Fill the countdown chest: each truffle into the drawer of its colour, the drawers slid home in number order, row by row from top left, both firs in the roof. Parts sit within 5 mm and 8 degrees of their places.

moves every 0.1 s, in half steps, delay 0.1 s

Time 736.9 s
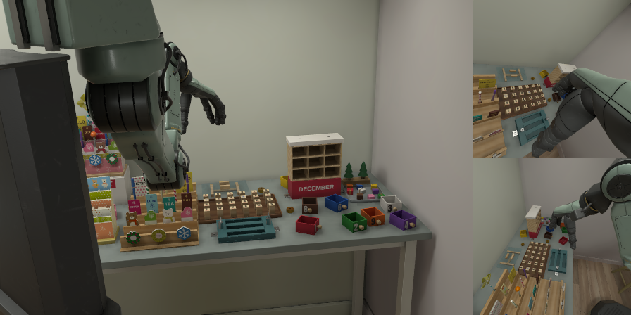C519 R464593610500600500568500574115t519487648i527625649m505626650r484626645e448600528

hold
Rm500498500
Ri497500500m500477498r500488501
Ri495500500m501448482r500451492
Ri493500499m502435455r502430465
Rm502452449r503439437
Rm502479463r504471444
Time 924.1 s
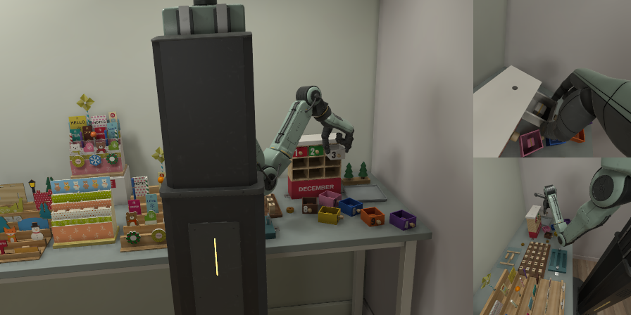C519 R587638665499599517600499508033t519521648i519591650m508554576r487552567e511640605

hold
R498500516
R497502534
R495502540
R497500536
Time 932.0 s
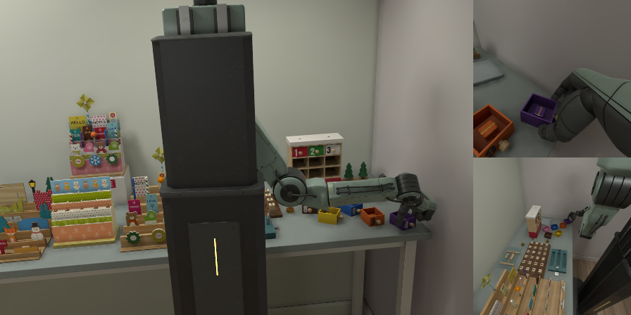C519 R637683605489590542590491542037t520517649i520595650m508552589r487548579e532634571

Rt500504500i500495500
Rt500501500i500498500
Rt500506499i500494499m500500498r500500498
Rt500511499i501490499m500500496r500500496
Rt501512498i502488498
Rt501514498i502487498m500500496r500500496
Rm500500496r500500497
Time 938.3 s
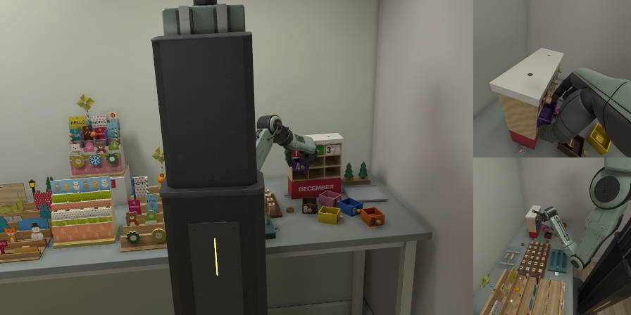C519 R554650670504589545599492508042t520514649i520598650m508553581r486550571e480649578

Rm500500506r500499506
R500500496r500498505
R502500480m500501502r500499503
R505500460
R511500452r500500501
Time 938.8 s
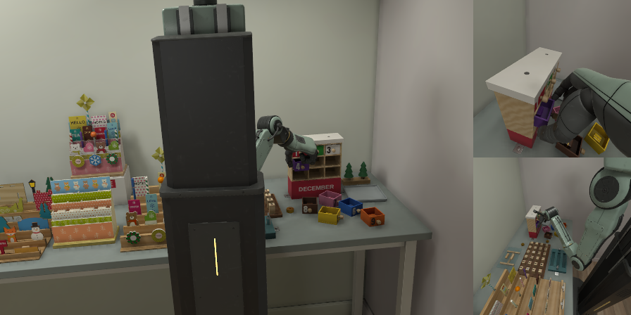C519 R555651667503589545599492508043t520513649i520599650m508552589r487548579e479649577

R519504458
R535508475
R546510491500500500500
R540510503
R528508509
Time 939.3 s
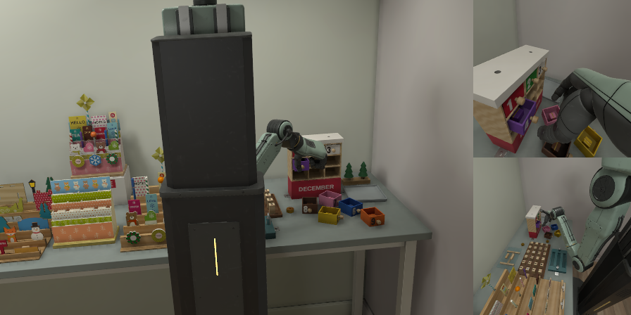C519 R563652659503589546599492508044t520513649i520599650m508553589r486548580e477649575

R514502512
R502500512
R498498516
R498498518
R498498518
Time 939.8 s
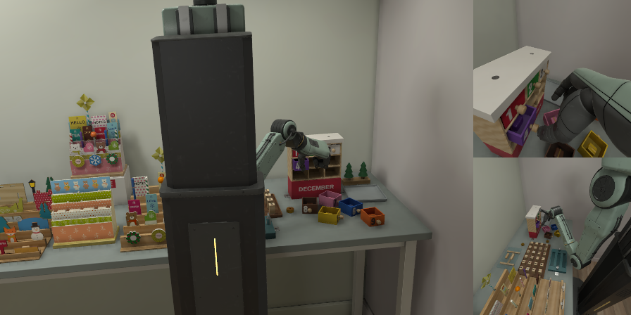C519 R566653663503589546599492508044t520513649i520599650m508553589r486548580e481649578

R498498518
R496498518
R496498516
R498500514
R500500512
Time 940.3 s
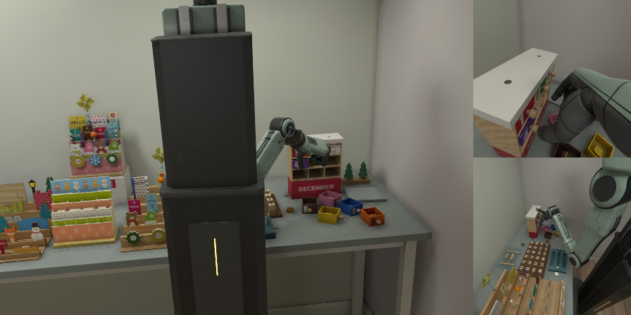C519 R565652668504589545599492508044t520513649i520599650m508553589r486548580e483649580

R500500508
hold
hold
R500500496
R500500488
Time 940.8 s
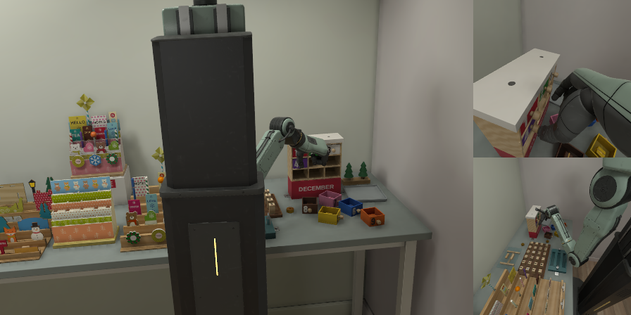C519 R565652669503589545599492508043t519513649i520599650m508553589r486548580e483649581

R501500476
R505504464500498500500
R513514452502490502500
R517522448502482502500
R519522452502474502500
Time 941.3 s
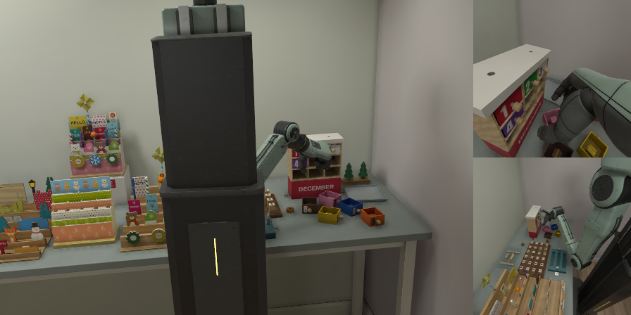C519 R567655659500589546599493514043t520513649i520599650m508553589r486548580e480649577

R517522458504468504500
R517522462504468504500
R517520464502468504500
R515520464502466504500
R517520464504466504500
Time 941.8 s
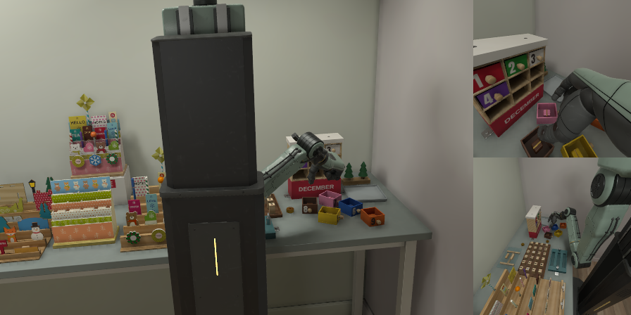C519 R571660648483587546590495542043t520513649i520599650m508553589r486548580e481649577

R517520464502466506500
R517520464500466506500
R517520464502466504500
R517522464502466504500
R517522466500466506500
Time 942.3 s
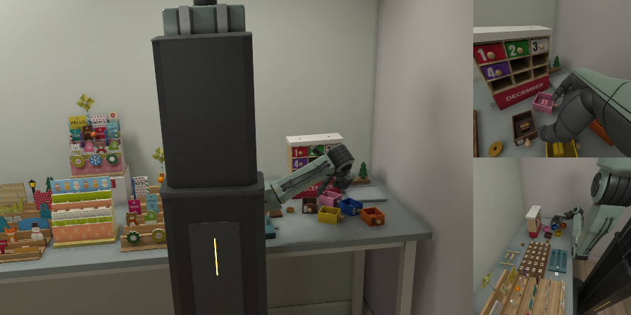C519 R575666638465584540572497570043t520513649i520599650m508553589r486548580e494648578

R515520466498466506500
R515520466498468504500
R515520466500470504500
R515520464500476504500
R515518464498484504500
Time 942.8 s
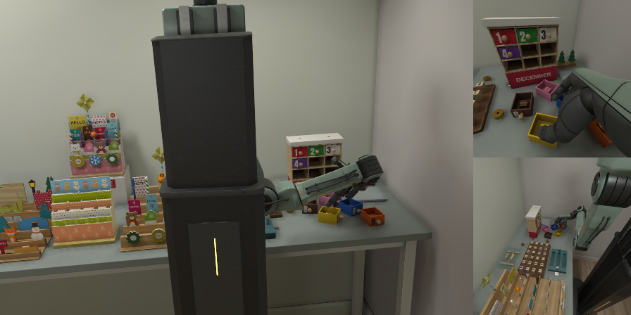C519 R578672627450582528547499588043t520513649i520599650m508553589r486548580e510644578

R509512478498492502500
hold
R498500500
hold
R500502500
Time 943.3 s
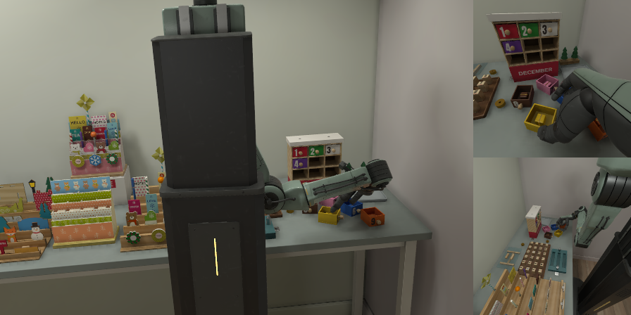C519 R580674623448582524542500591043t520513649i520599650m508553589r486548580e516642577

R500520500
R500538500
R498540500
R500530500500500498500
R500516500
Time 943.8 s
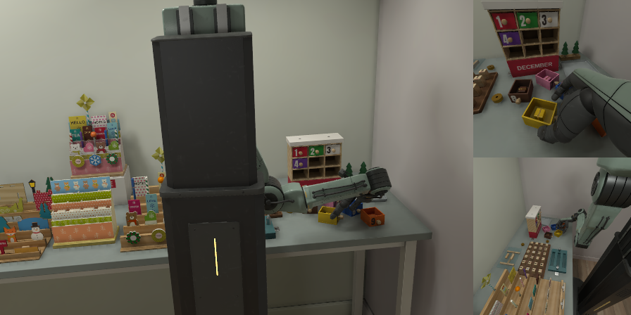C519 R579682623447582524542500591043t520513649i520599650m508553589r486548580e515643577

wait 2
R500500500
Rt500502500i500498500
Rt500505500i500495500
Rt500505500
Rt500505500i500495500
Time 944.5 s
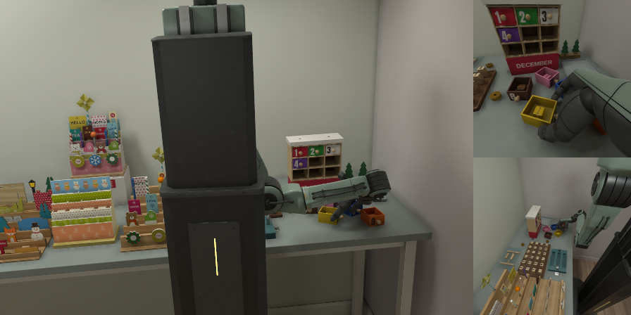C519 R580683623448582524542500591039t520516649i520596650m508553589r486548580e515643577

Rt500504500i500495500
Rt500504500i500495500
Rt500499500i500499500
Rt500504500i500496500m500500499r500500499
Rt500510499i501491499m500500496r500500496
Rt500513498i501488498
Rm500500496r500500496
Rt501514498i502486498m500500496r500500497
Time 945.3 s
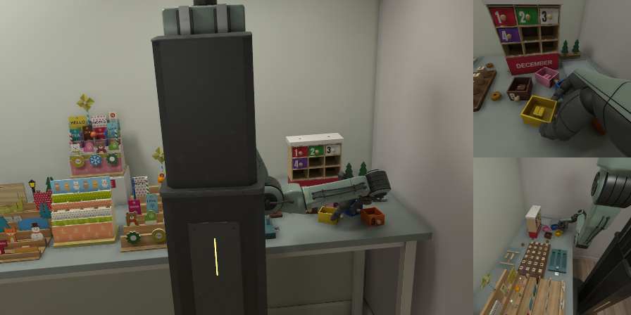C519 R580683623448582524542500591033t520520649i519591650m508553586r487548576e515643577

R500496500m500500496r500500497
R500482502502500504500m500500496r500501497
R500464508502502506500m500500496r500501497
R496454518502508504500
R491454528502516502500i501487498m500500497r500501497
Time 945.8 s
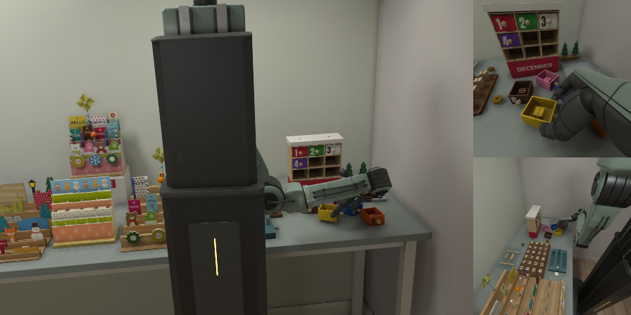C519 R580679624446581525543500590032t519520648i520590650m508553580r486549572e515642577

R489460530500524500500m500501497r500501497
R489468528500530500500
R491472528502534500500r500501498
R491472528502536500500
R489472528500536502500
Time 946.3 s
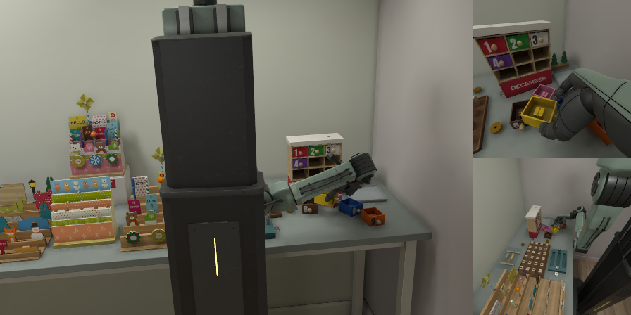C519 R577668632454580538563500577033t519520648i519590650m508554576r486550568e505646578

R489474530500534502500
R489476530502534500500
R489476530502534500500
R489474530500534500500
R489474532500534500500
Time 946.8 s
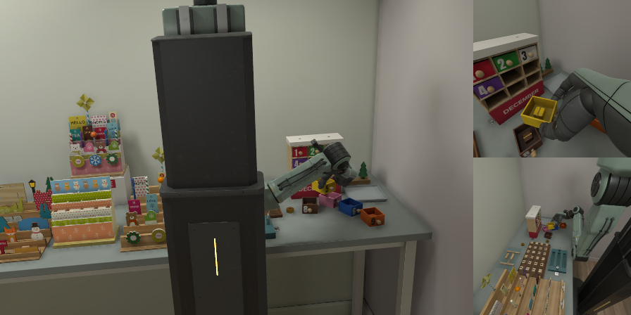C519 R575661641469580551586500552033t519520648i519590650m508554576r486551567e490649578

R489476532500536500500
R489476532500536498500
R487476532502532498500
R489478532502528500500
R491478538500522500500
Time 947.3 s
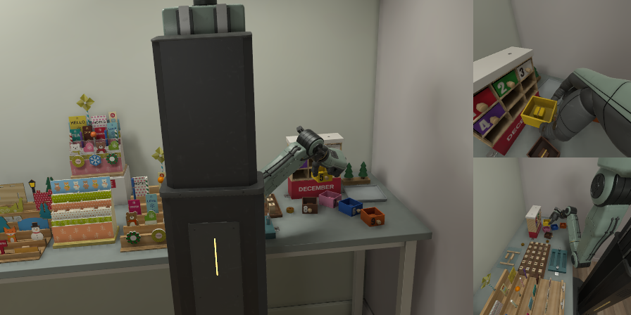C519 R573654650488580558598500521033t519520648i519590650m508554576r486551567e480649577

R491480540500514500500
R495488526502506500500
hold
R500498500
hold
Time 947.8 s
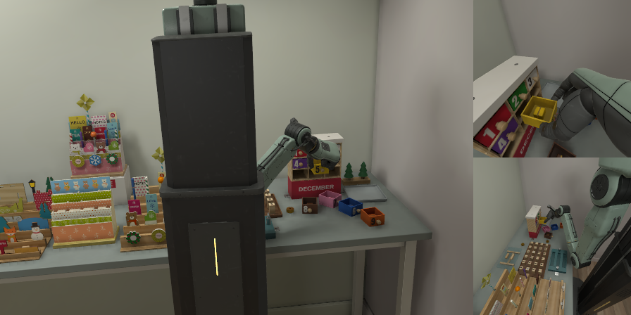C519 R571650658495580560600500509033t519520648i519590650m508554576r486551567e481649577

hold
R500502502498500500500
R502500506
R500500512498500502500
R498500518
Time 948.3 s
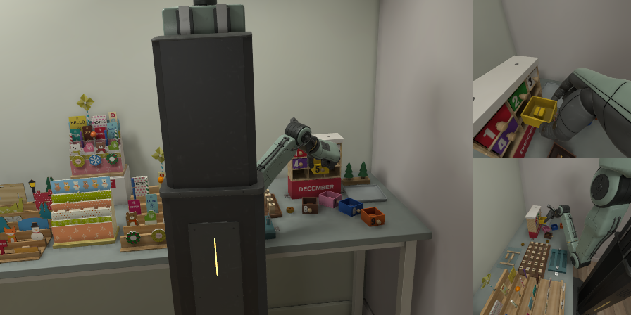C519 R572650659495580559600500509033t519520648i519590650m508554576r486551567e482649578

R498500520
R498500518
R498498510
hold
R500500500
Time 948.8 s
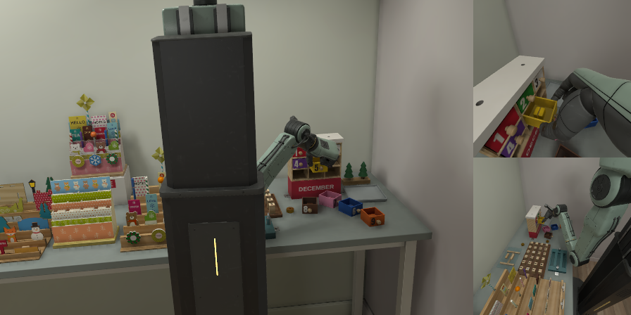C519 R571650663494581559600501509033t519520648i519590650m508554576r486551567e484649580

hold
R498500502
R498500516
R497500534
R497500540
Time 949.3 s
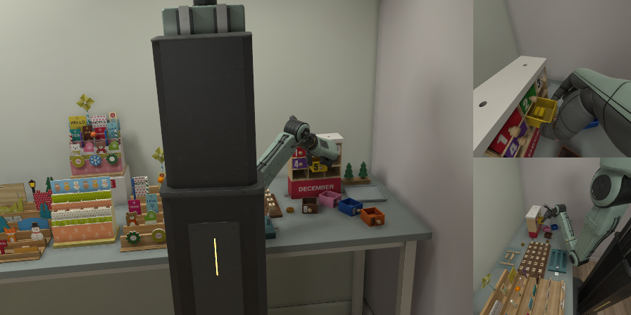C519 R571650666494581559600501509033t519520648i519590650m508554576r486551567e484649580

R497500536
R496500520
hold
R500498500
hold
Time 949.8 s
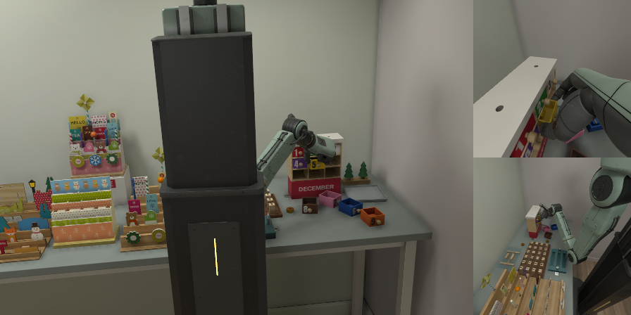C519 R570650672494581559600501509033t519520648i519590650m508554576r486551567e487649583

Rt501510499i501490499
Rt500503500i500497500
Rt500499500i500501500
hold
Rt500499500i500501500
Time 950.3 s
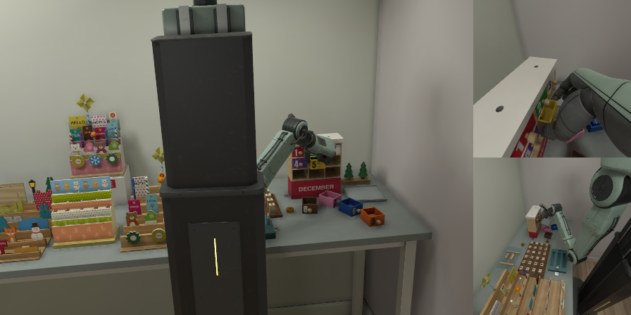C519 R570650672494581559600501509035t519519649i519592650m508554576r486551567e487649583

Rt500499500
Rt500497500i500503500
Rt500494500i500507500m500499504r500499504
Rt500495500i500506500m500500507r500498507
Rt500498500m500500507r500498509
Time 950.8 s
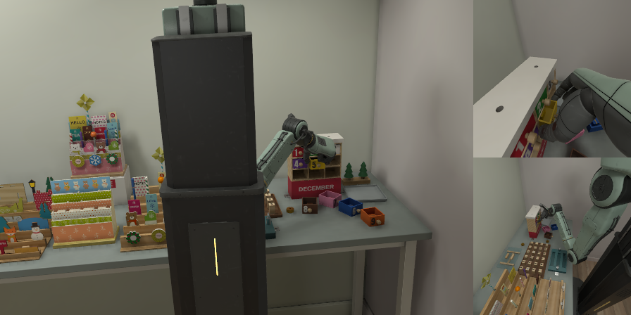C519 R570650672494581559600501509041t519514649i519597650m508553578r486550569e487649583

R500500496m500500507r500499507
R501500478m500499506r500499505
R503500458m500499505r500500503
R497502452r500500502
R485506454
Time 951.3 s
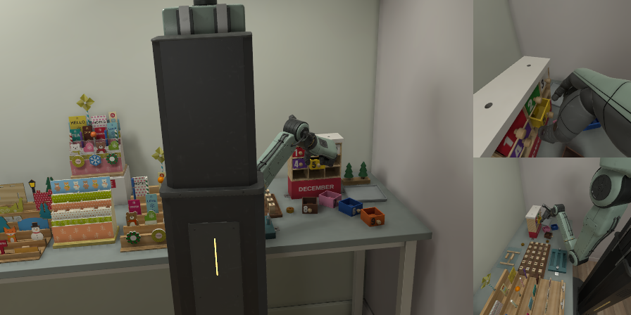C519 R571650666494581559600501509043t519514649i519599650m508553588r487548579e485649581

R469510469m500500501
R458514483
R460512497
R470508505
R484504510
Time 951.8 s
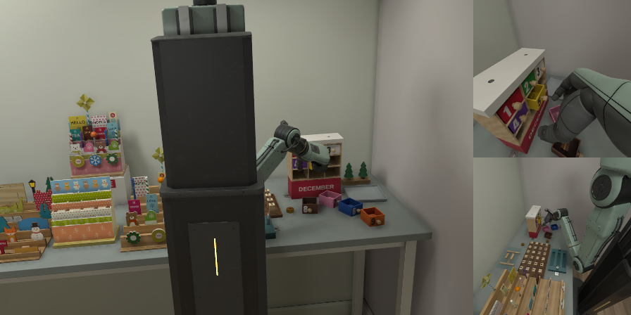C519 R562653660494581559600501509043t519514649i519599650m508552589r486549579e476649574

R496502512
R500500516
R498498518
R497498522
R497500524
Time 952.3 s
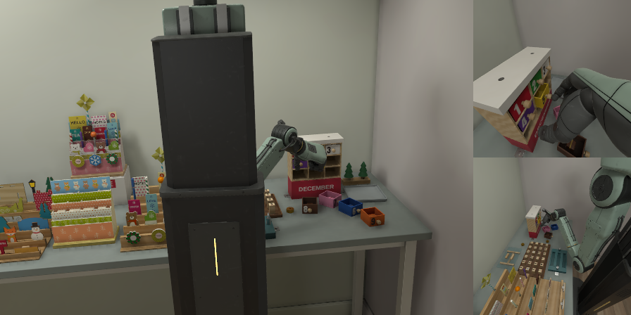C519 R560653664494581559600501509043t519514649i519599650m508552589r486549579e476649574

R498500520
R500500514
hold
hold
hold
R500500496
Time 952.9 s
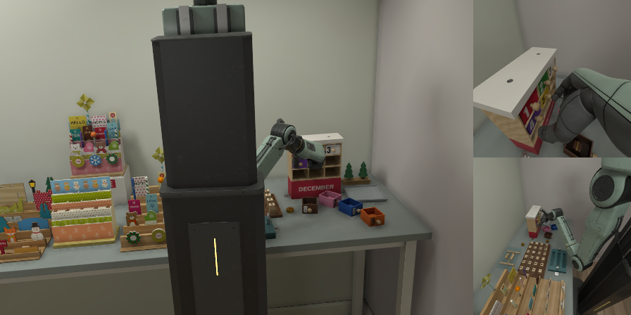C519 R560653668494581559600501509043t519514649i519599650m508552589r486549579e478649575

R500500490
R503500478
R509502466
R529514457496494500500
R551526453494488498500
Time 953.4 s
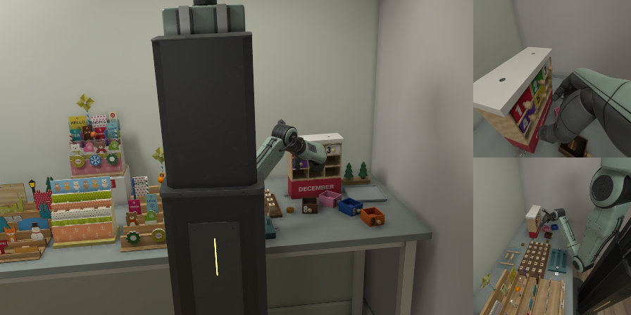C519 R561653663494581559600501509043t519514649i519599650m508552589r486549579e476649574

R569534450492480498500
R577538450488472496500
R581540448486470496500
R581542448486468494500
R579540450488468494500
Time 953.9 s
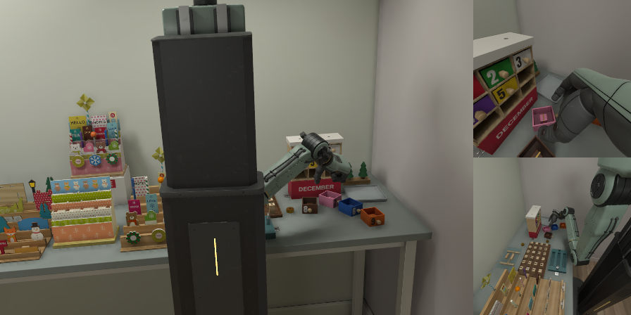C519 R579663649484586549595501530043t519514649i519599650m508552589r486549579e487649579

R577538450488470494500
R567534456490478494500
R551528467494488494500
R528516479496494496500
hold
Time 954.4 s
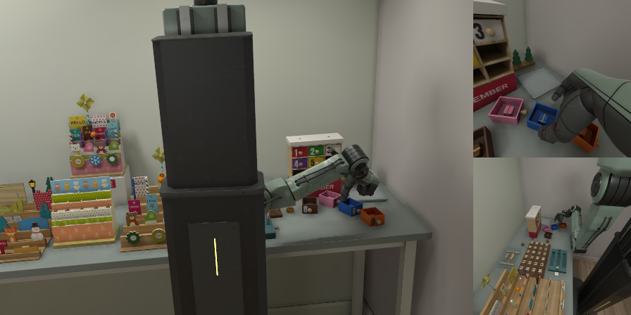C519 R598673636477590537585500552043t519514649i519599650m508552589r486549579e506645581

hold
R498500502
hold
hold
R500520500
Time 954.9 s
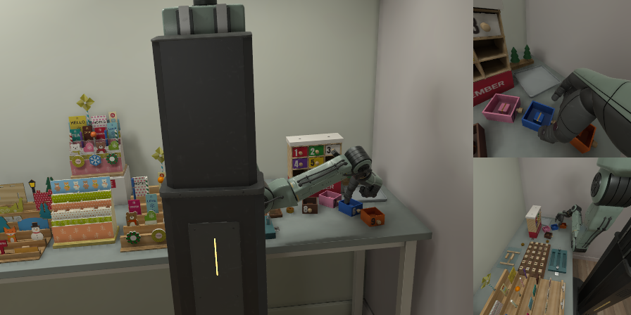C519 R599674635478591536585500553043t519514649i519599650m508552589r486549579e507645581

R500538500500502500500
R500540502
R500532502
R500518500
hold
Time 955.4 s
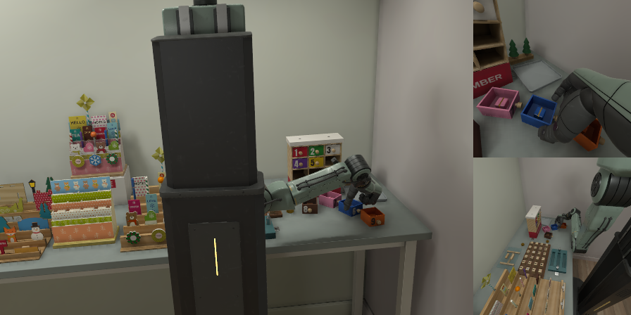C519 R599682636478591536585500552043t519514649i519599650m508552589r486549579e505646581

hold
Rt500502500i500498500
Rt500505500i500495500
hold
Rt500505500i500495500
Rt500504500i500495500
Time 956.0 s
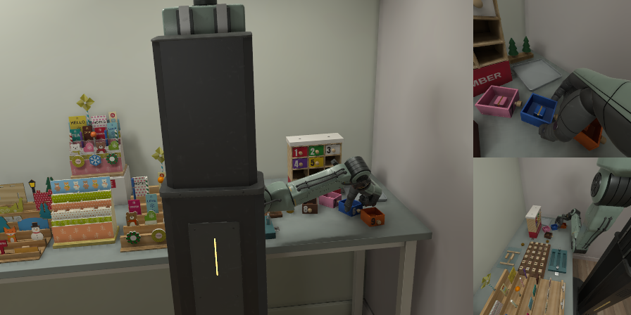C519 R599683635478591536585500552037t519518649i519594650m508552589r486549579e505646581

Rt500504500i500494500
Rt501500500i501498500
Rt501505499i501495499m500500499r500500499
Rt501510499i502490499m500499496r500500496
Rt500513498i501488498
Rm500500496r500500496
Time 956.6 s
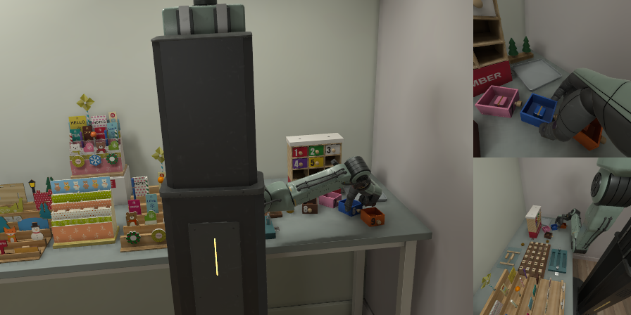C519 R599683635478591536585500552032t520520649i520591650m508552587r487549577e505646581

Rt500514498i501487498m500500496r500500497
R500496500m500500496r500500497
R500482500502500502500t501513498m500500496r500501497
R498464504504500504500
R492448516504506502500m500500496r500501497
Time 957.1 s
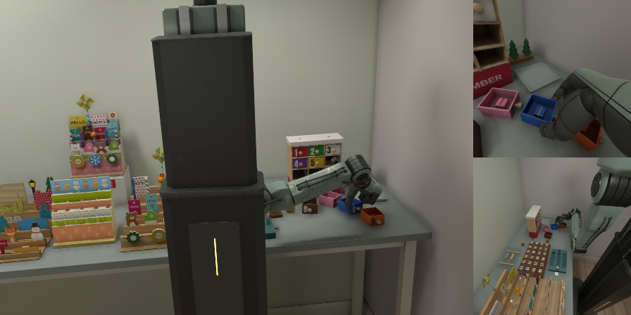C519 R599680636477590537585500552032t519520648i519590650m508552581r486549572e505646581

R483438530502514500500
R477438539500524500500m500501497r500501497
R473440543500530502500
R473442545500532502500
R473444547500532500500m500501499r500501499
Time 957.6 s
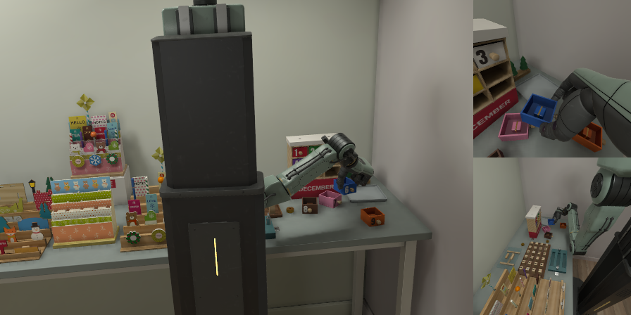C519 R594663645485590542594501534032t519520648i519590650m508553577r486551568e501647582

R473448549500532500500
R475452547502528500500
R481462544502518500500
R487474540500510500500
R493486524
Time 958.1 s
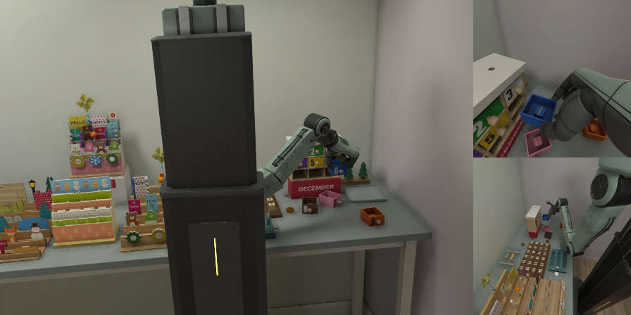C519 R588651658496590544600500510033t519520648i519590650m508554576r486551568e498647587

hold
hold
hold
R502500502502500500500
R502502504504502500500
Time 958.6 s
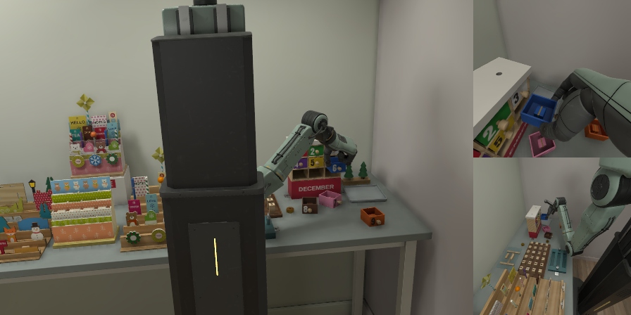C519 R588650660496590544600500509033t519520648i519590650m508554576r486551568e499646589

R498502510
R496500516
R498498520
R498500520
hold
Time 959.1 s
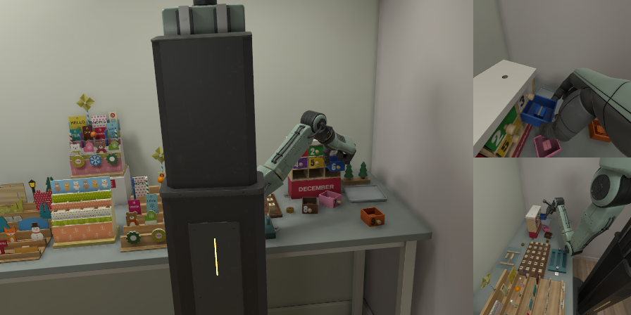C519 R588650664496589546600500508033t519520648i519590650m508554576r486551568e499646590

hold
R500498500
hold
R498500502
R498500516
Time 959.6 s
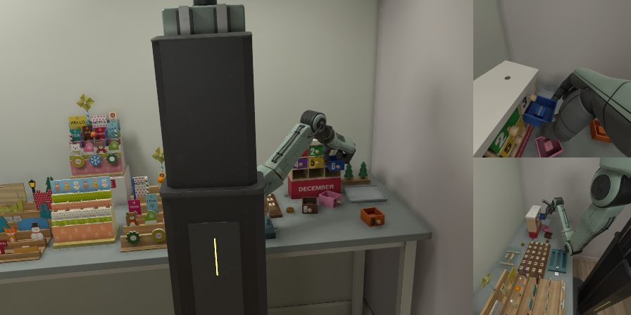C519 R587650665496589546600500508033t519520648i519590650m508554576r486551568e499646590

R497500530
R497500536
R497500532
R498498518
hold
